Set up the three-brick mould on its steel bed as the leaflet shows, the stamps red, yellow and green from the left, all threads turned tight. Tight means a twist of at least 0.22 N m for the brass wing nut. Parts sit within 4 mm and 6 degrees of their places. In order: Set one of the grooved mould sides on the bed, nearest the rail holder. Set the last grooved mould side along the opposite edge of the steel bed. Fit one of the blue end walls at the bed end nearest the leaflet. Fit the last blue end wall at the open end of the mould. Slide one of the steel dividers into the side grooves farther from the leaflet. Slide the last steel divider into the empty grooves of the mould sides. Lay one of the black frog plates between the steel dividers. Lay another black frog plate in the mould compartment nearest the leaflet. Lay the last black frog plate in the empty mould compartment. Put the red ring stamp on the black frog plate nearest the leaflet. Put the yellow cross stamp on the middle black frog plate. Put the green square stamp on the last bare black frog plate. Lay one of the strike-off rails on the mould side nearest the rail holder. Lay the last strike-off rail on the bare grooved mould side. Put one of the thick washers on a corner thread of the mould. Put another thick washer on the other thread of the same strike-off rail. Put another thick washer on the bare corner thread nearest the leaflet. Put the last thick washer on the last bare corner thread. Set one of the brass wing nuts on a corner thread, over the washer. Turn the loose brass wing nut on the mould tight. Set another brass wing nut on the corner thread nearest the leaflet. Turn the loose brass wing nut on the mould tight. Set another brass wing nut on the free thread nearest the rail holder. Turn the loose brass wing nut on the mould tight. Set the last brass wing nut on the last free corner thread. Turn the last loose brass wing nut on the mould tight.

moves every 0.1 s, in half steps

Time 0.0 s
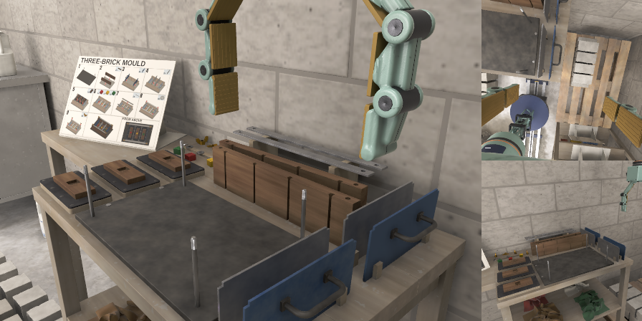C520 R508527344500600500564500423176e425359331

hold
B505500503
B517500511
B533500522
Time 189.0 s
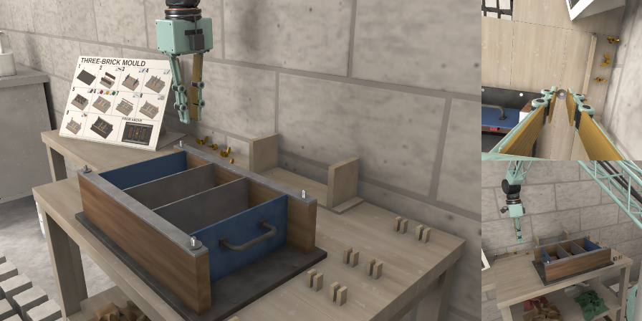C520 R467568528501600502577498564022e420415438

R490494390
R490498392
R492504401
R494512417
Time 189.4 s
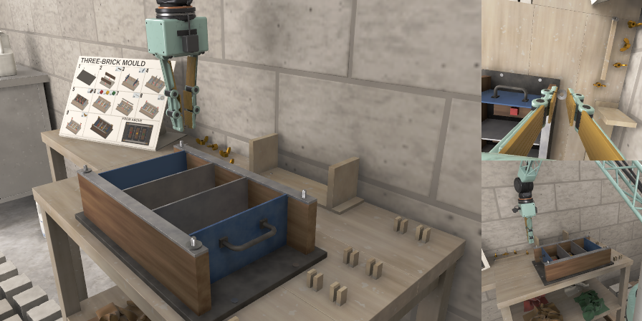C520 R464567503501600502577498564022e419404426

R496520445
R497524472
R500516492
hold
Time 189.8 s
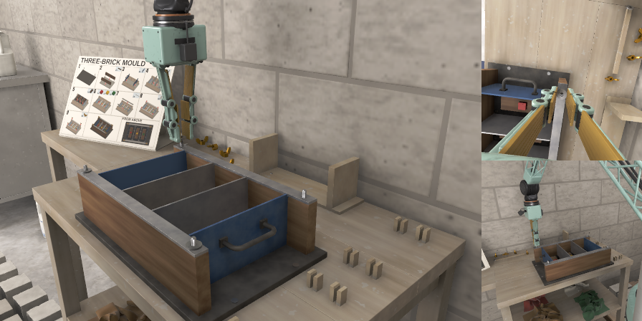C520 R464571495500600501577500564022e420403424

R500500500
hold
hold
hold
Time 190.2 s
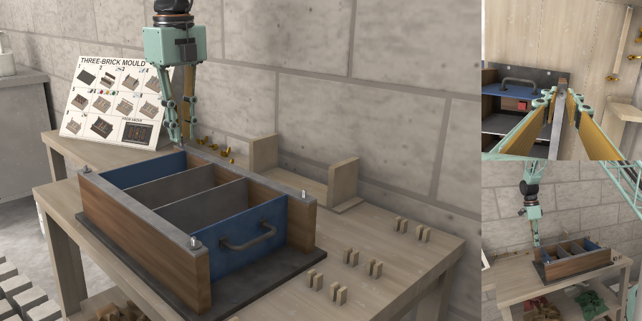C520 R464571495500600500577500564022e420403424

hold
R500504500
R499506501
R499508501
R500508500
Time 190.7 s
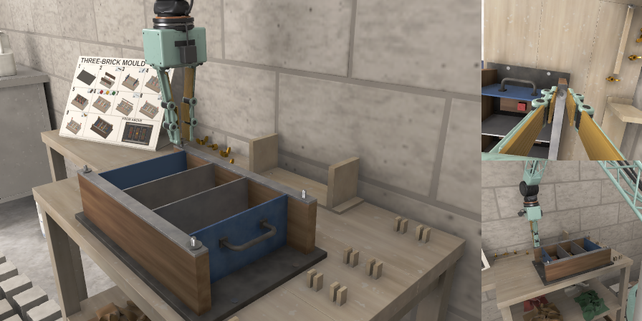C520 R464572496500600500577500564022e420404425

R500510500
R500510500
R500508500
R500506500
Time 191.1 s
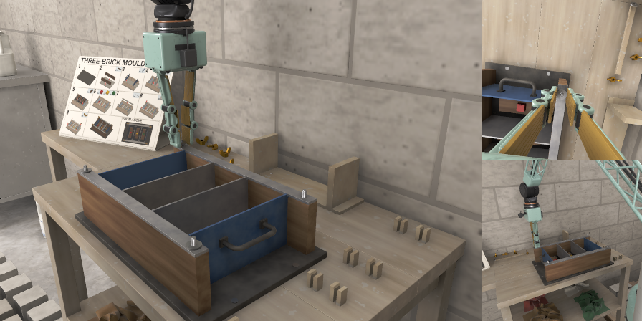C520 R464574495500600500577500564022e420405425

hold
hold
hold
R500500500500500500510
R500500500500500500509
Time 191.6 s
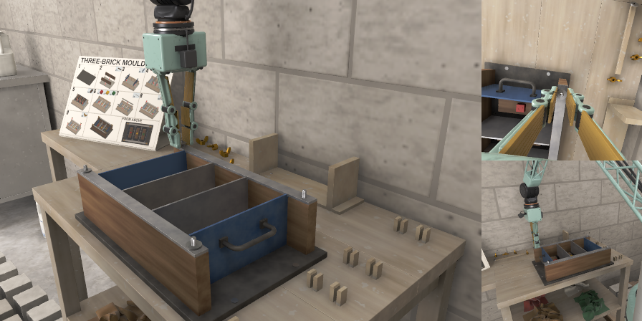C520 R464574495500600500577500564022e420405426

hold
hold
R500498500
R500488500
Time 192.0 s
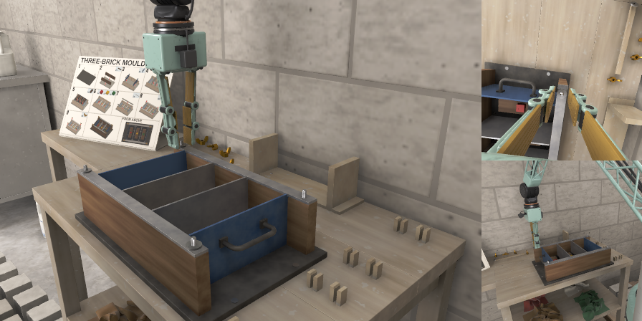C520 R464574495500600500577500564031e420405426

R500476503
R500462520
R498458544
R498478575
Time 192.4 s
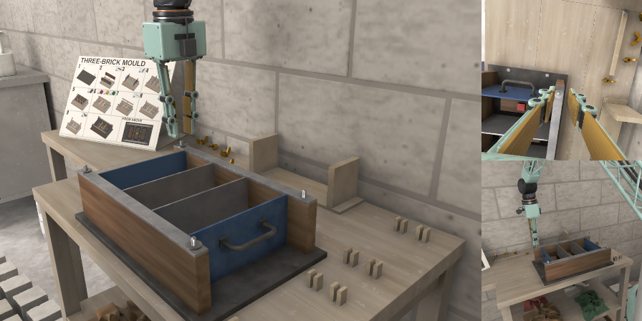C520 R464569498500600501577499564031e418403425

R498506595
R496530605
R495538603500500500503
R496542602
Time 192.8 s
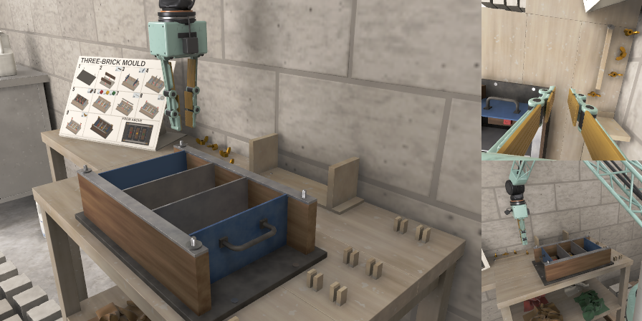C520 R463570519500600499577501564031e419414438

R496546605
R496546602
R495546600
R496548602
